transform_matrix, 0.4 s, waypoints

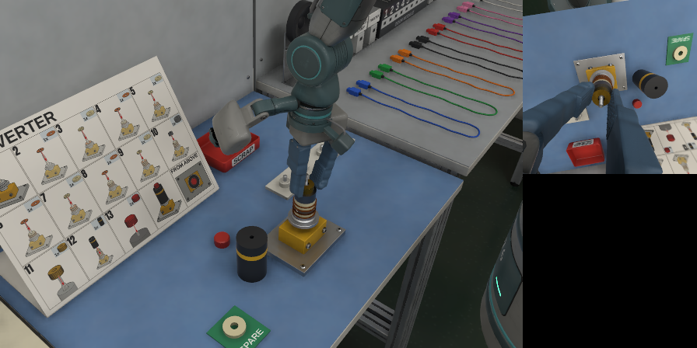R 508 -49 145, 5 5 -100, 69 72 7, 26. Base. Camera 334 632 748, 26 -73 -64, -94 -34 1
matrix: -0.718 0.693 0.055 0.508 0.696 0.717 0.047 -0.049 -0.007 0.072 -0.997 0.145; gripper: 0.026
base: 0.000 0.000 0.000

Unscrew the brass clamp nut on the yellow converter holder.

matrix: -0.983 -0.182 -0.012 0.497 -0.182 0.981 0.067 -0.046 0.000 0.068 -0.998 0.145; gripper: 0.016
